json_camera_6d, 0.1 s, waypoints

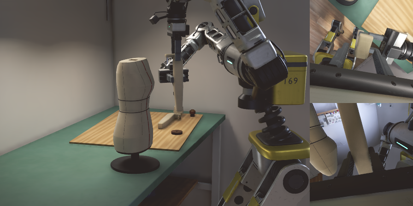R 84 -87 1630, 13 20 -97, 99 -6 12, 33. L 76 -167 1611, 1 98 21, -13 -21 97, 56. Base. Camera 524, 0 -98 -20
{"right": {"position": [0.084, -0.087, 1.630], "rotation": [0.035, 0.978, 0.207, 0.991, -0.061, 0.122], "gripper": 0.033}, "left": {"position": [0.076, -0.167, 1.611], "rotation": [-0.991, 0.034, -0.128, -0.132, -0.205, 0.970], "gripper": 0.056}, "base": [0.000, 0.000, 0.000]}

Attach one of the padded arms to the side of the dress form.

{"right": {"position": [0.084, -0.087, 1.630], "rotation": [0.031, 0.976, 0.214, 0.989, -0.061, 0.134], "gripper": 0.000}, "left": {"position": [0.076, -0.163, 1.612], "rotation": [-0.991, 0.033, -0.128, -0.132, -0.206, 0.970], "gripper": 0.056}, "base": [0.000, 0.000, 0.001]}
